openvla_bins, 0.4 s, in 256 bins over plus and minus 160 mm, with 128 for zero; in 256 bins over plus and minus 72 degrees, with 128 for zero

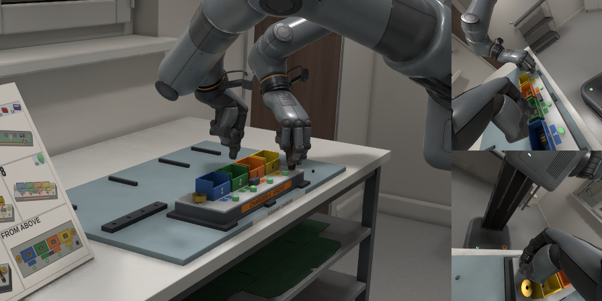R 138 13 1547, -3 97 25, 39 24 -89, 6, tips 17 36 123, 24 58 124, 6 59 124, -13 40 63. L 7 2 1377, -3 97 26, -40 23 -89, 0, tips 24 -44 81, 23 -47 124, 6 -44 75, -13 -40 67. Base. Camera 476, 4 -97 -26

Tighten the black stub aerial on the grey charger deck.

129 128 127 127 169 138 0 129 134 124 128 124 126 128 125 126 128 128 126 128 128 128 128 128 128 0 128 128 128 128 128 128 128 128 128 128 128 128 128 128 128
